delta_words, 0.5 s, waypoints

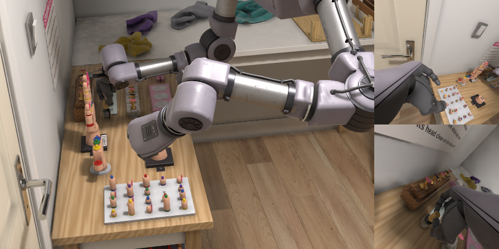R -306 895 1837, 0 100 0, -39 0 92, 3, tips 15 32 108, 22 57 109, 5 44 65, -12 41 57, -27 38 53. L -101 639 1139, 8 69 72, 99 -16 4, 24, tips 15 -20 125, 23 -73 125, 5 -43 74, -11 -40 66, -27 -38 59. Base. Camera 949, -2 47 88, 100 5 0

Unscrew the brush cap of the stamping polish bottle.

R right 16 down 3 near 5 close 3t501503499i500496498m500500498r500501499l500501498 L right 0 close 1t500500500i500500500m500500499r500500500l500500500 B500500500
